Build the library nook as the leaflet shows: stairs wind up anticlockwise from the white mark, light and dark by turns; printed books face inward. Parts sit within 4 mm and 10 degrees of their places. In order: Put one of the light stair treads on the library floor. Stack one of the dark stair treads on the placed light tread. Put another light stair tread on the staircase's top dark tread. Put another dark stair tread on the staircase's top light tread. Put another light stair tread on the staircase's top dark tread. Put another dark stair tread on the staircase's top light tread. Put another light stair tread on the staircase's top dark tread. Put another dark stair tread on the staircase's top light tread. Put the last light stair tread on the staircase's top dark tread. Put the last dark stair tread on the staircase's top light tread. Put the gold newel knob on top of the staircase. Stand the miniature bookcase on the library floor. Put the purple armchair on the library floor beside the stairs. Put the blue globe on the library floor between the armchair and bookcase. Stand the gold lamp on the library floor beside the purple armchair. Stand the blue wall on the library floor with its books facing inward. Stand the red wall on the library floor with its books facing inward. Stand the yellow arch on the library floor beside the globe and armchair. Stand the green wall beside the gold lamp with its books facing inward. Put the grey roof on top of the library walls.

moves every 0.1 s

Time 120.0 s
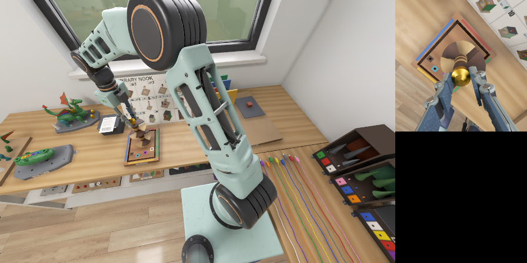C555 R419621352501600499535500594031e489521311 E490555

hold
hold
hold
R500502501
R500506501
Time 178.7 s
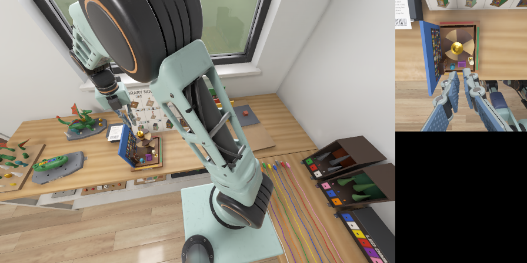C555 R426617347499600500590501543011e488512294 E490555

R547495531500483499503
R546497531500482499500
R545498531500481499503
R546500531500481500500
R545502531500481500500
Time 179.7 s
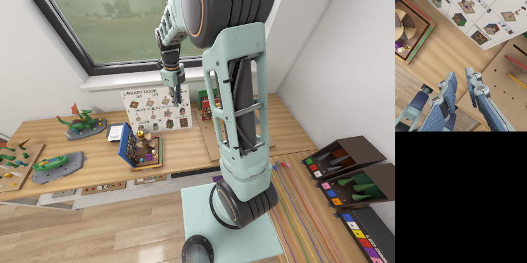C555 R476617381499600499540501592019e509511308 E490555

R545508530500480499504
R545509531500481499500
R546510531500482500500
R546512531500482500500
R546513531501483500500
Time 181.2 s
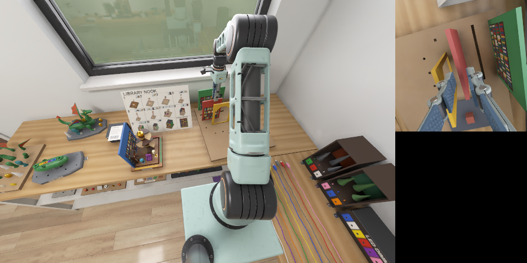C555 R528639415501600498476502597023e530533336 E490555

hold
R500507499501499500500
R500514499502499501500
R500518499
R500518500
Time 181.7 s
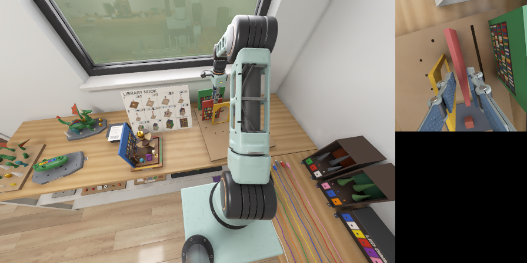C555 R528644415500600500475500597023e530533337 E490555

R500516499
R500513500
hold
hold
R500500500500500500477
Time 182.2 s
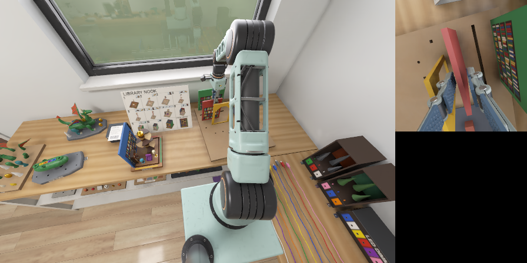C555 R528649415500600500475500597023e530535338 E490555

hold
hold
hold
hold
hold
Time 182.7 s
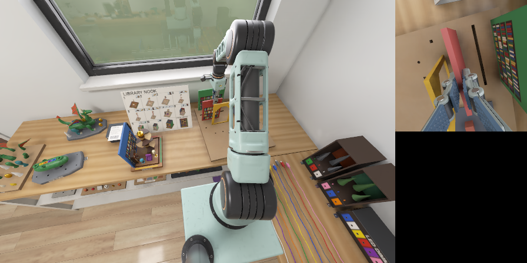C555 R528649415500600500475500597007e530535338 E490555

hold
hold
R500491500
R500482500
R500472500
R497467499
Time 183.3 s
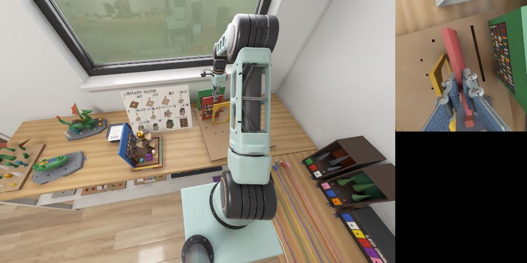C555 R527640415500600500475500597007e530533336 E490555

R483468495
R466472490500501500500
R452476484
R446480480500501500500
R444486477e473487483
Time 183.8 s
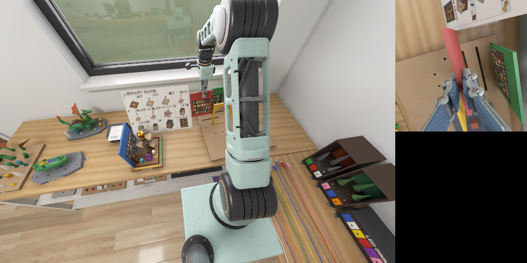C555 R506627407500600501477499597007e522524328 E490555

R443491476499501500500e474490484
R443497474499502500500e476493487
R443501474
R444505474500501500500
R444508475500501500500
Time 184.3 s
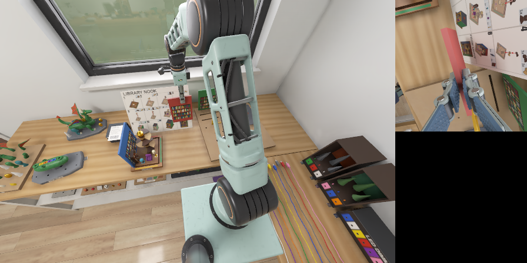C555 R475627393501600500479500598007e508520321 E490555

R443511474500501501500
R443513474500502501500
R444514476
R444515477
R444515477500501501500
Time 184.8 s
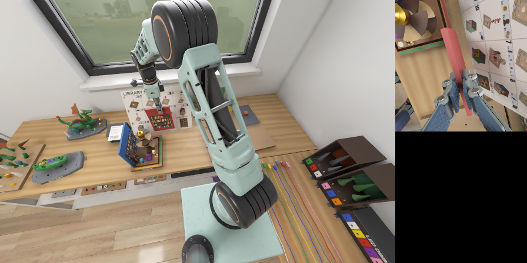C555 R444635380500600500481500598007e494524319 E490555

R445516477
R448515478500501500500
R455514482
R466510487
R478506492
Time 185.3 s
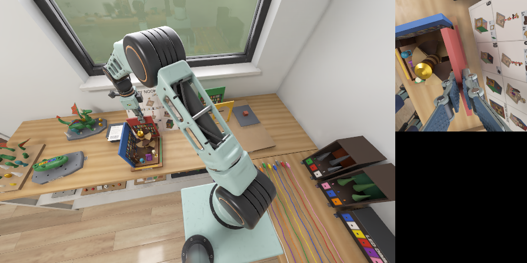C555 R421642370501600500482500598007e480533318 E490555

R490502496
hold
R500499500
hold
R500500500
hold
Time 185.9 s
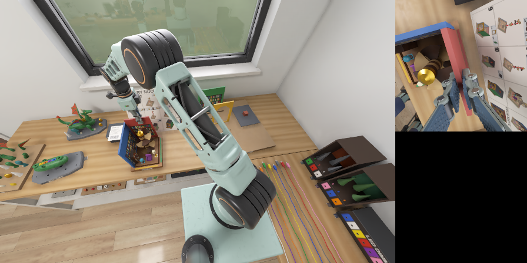C555 R419642369500600500482500598007e478534318 E490555

hold
hold
R499499498
R498500497
R499505497
R500510499
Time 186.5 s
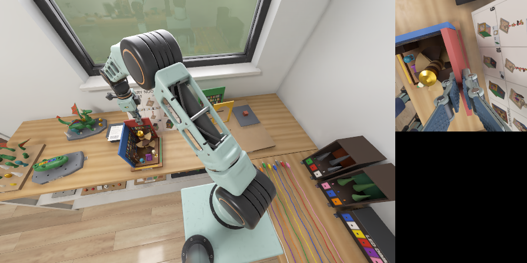C555 R418644369500600500482500598007e478534317 E490555

R500513500
R500512501499501500500
R500508501
R500502500500500500500
hold
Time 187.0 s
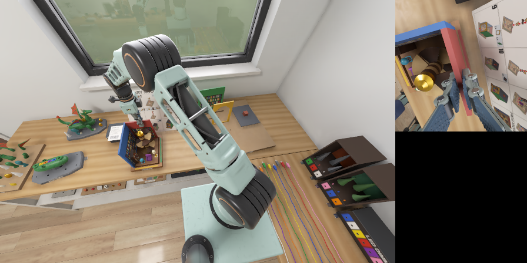C555 R418648369500600499483501599007e477537319 E490555

hold
R500500500500500500510
R500500500500500500503
hold
hold
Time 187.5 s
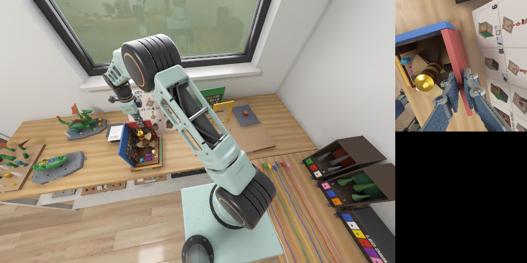C555 R418648369500600500483501599010e477537319 E490555

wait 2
R500494500
R500487500
R500480500
R500476500
R500473501
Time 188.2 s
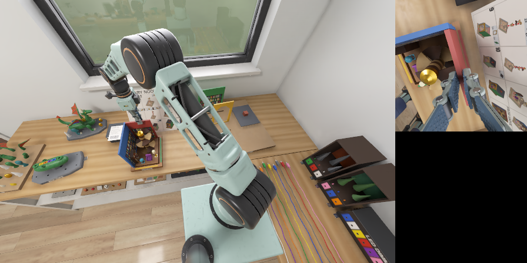C555 R418640369500600500483500599010e479533317 E490555

R502472501
R512471503
R526471506e517480492
R543473511
R555477514499499500500
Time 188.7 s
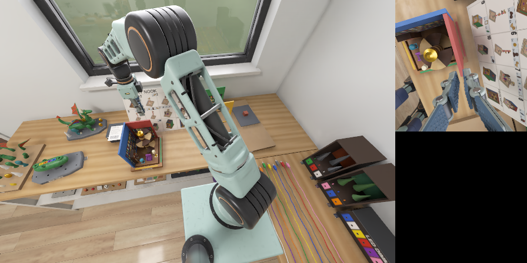C555 R429625371500600500483500599010e487524313 E490555

R562483517
R563487518499499500503
R563491519499499499503
R563494520499499499504
R563497520499498499500
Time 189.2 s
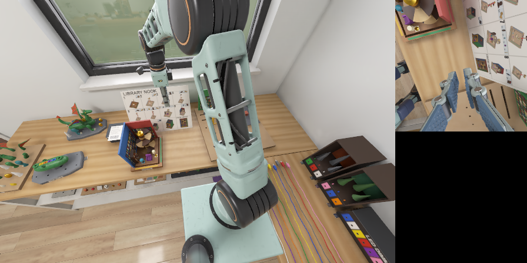C555 R463618381500600499481501598015e505515313 E490555

R562499520499498499503
R562502520
R563504520499499499503
R563505521
R562507521500499500500
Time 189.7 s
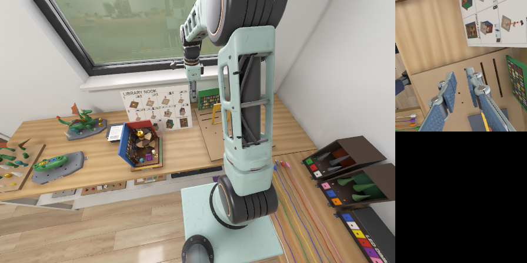C555 R497619392500600497478503598021e517515317 E490555

R561510520500499500500e518508513
R562512520500499499500e518510516
R560515520500499499500e520513519
R560519520500499499503
R554524518
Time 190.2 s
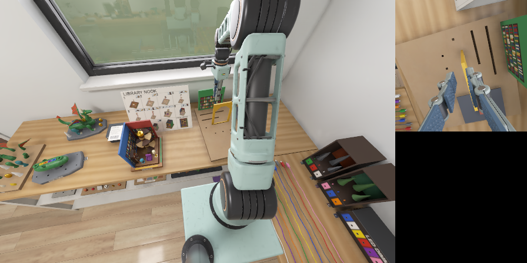C555 R530627403501600496476504597021e529521326 E490555

R545527515500499500500
R529525509
R515521504
R504511501501500499500
R501503500
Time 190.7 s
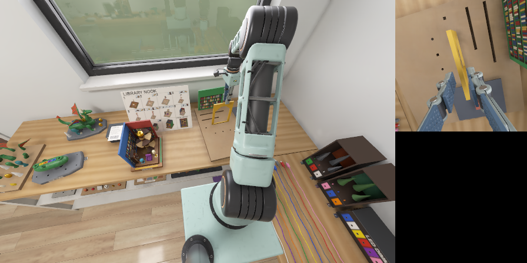C555 R545638408500600496475504597024e536529333 E490555

hold
hold
R500508500
R501516499499500500500
R501520499
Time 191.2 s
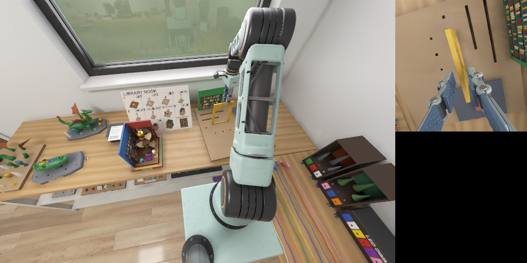C555 R545642407501600496475505597024e536530334 E490555

R501519499
R500515499
R500511499
R500506500
hold
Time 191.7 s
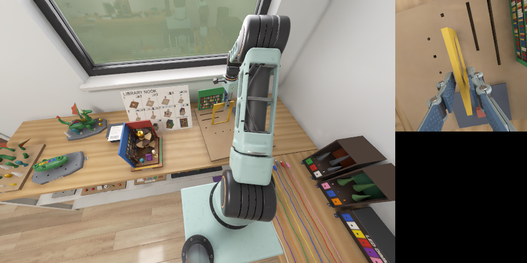C555 R545649407501600495475505597024e536533336 E490555

hold
R500500500500500500476
hold
hold
hold
hold
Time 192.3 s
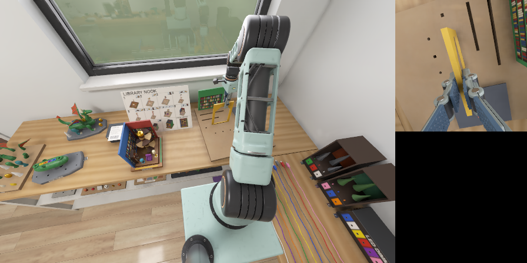C555 R545649407501600495475505597007e536533336 E490555

hold
hold
hold
R500491500
R499482500
R497474500
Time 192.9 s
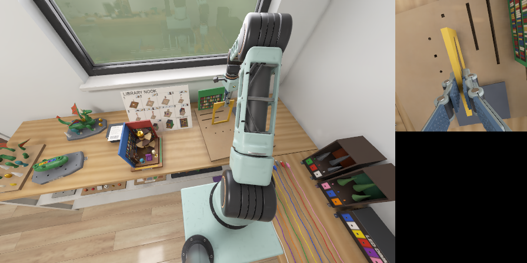C555 R545645407501600495476505597007e536531335 E490555

R492470498
R475470490
R458476480500501500500
R449480472
R450483466
